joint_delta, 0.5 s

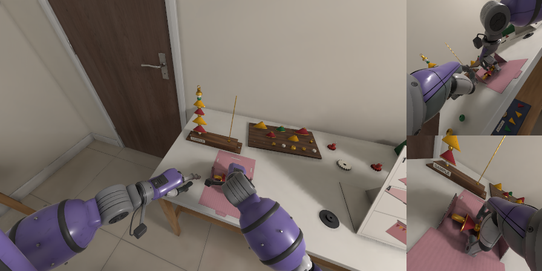R joints 39 11 -45 100 -12 -74 58, 487 -8 3, 10 9 -99, 99 -13 9, 30, tips 16 16 107, 16 78 108, 6 44 74, -10 40 66. L joints 6 52 -21 128 24 -24 15, 387 144 66, 35 -24 -91, -74 52 -42, 0, tips 33 -78 94, 29 -109 121, 5 -40 64, -10 -38 59. Torso joints 455. Base. Camera 155 19 565, 70 17 -69, 23 -97 0

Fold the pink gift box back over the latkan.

R609513517536626370449499t500501500i500500500m500500500r500500500 L515488490501497481498500t500501500i500500500m500500500r500500500 B500500500
